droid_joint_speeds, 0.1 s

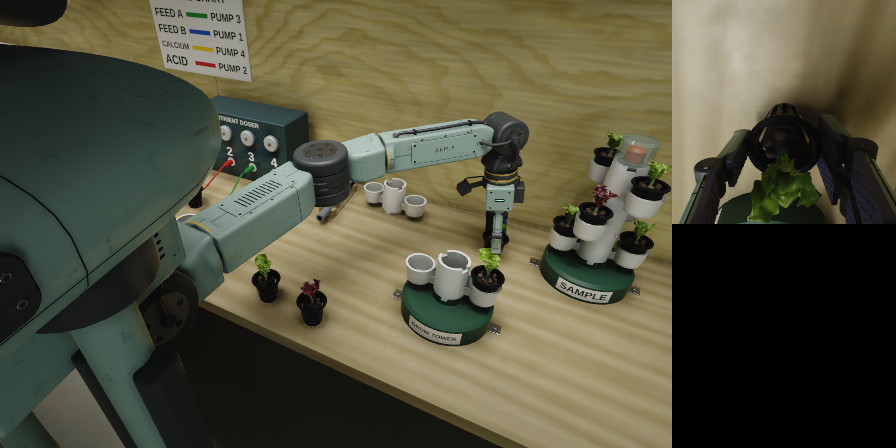R joints 13 94 87 46 -95 -87 28, 784 -440 49, 1 -14 -99, 100 4 0, 55. Torso joints 602. Base. Camera -35 -355 606, 77 28 -57, 33 -94 -1

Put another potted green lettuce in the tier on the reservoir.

[-0.02, 0.14, -0.10, 0.01, -0.03, -0.16, -0.01, 0.57, 0.001, 0.000, 0.000, 0.00]
